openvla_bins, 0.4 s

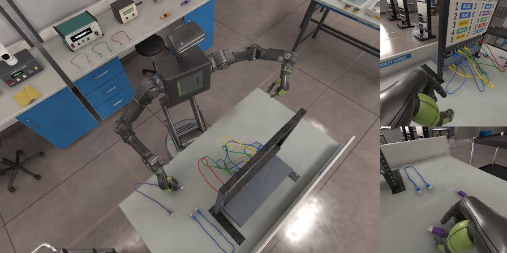R -85 362 1289, 68 40 62, -7 87 -48, 14, tips 15 26 124, 15 67 125, 6 43 74, -10 40 66, -22 39 59. L 485 -199 1277, -57 56 61, -29 -83 48, 14, tips 15 -26 124, 15 -67 126, 7 -44 74, -10 -40 66, -21 -39 60. Base. Camera 1322, -6 -49 -87

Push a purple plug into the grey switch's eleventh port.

133 135 138 128 127 126 36 128 128 128 128 128 128 128 128 128 128 128 128 128 128 128 128 128 128 128 128 128 38 128 128 128 128 128 128 128 128 128 128 128 128 128 128 128 128 128 128
